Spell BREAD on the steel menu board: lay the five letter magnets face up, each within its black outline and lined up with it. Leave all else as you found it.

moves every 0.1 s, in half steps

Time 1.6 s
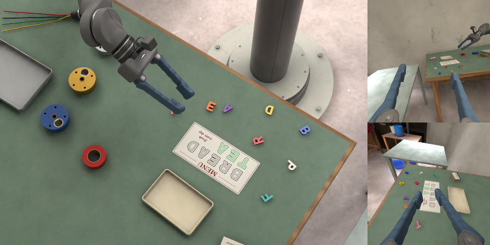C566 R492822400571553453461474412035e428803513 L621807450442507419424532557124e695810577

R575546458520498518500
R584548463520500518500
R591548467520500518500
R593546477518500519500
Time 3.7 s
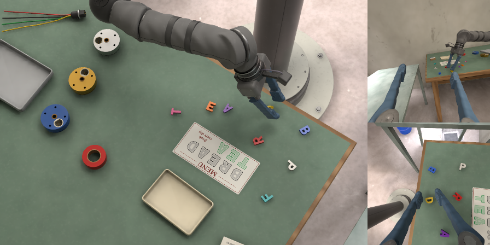C566 R547850412543589485468500405035e445802459 L621807450442507419424532557124e695810577

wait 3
R498516502
R499532506500500502500
R499540506
R499536504
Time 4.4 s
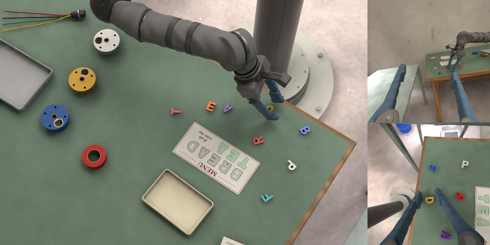C566 R547854413542590486468500405035e446803460 L621807450442507419424532557124e695810577

R500524500
R500514500
R500506500
hold
R500504500500500500490
R500504500500500500490
R500504500500500500490
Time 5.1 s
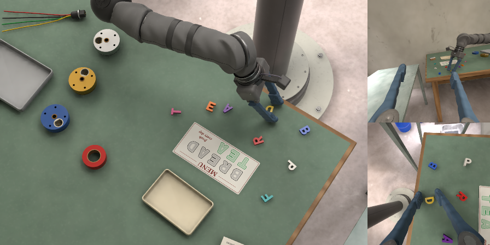C566 R547857413542590486468500405035e446804461 L621807450442507419424532557124e695810577

hold
hold
R500504500500500500494
R500504500500500500492
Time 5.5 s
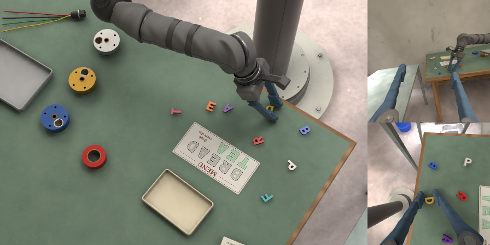C566 R547857413542590486468500405024e446804461 L621807450442507419424532557124e695810577

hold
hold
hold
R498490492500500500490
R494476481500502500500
